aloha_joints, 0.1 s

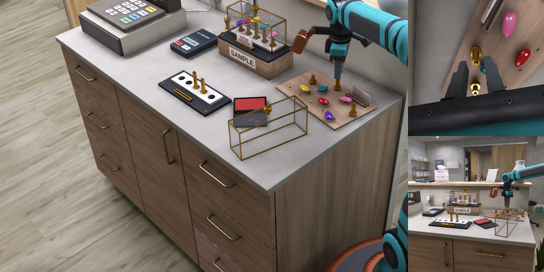R joints -4 -7 110 0 78 -56, 577 38 937, 0 0 -100, -87 50 1, 26. Base. Camera -875 661 1971, 77 -8 -63, -19 -98 -10
[-0.073, -0.125, 1.911, 0.004, 1.357, -0.978, 0.23, 0.000, 0.000, 0.000]

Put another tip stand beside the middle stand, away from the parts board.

[-0.073, -0.120, 1.947, 0.004, 1.315, -0.978, 0.23, 0.000, 0.000, 0.000]
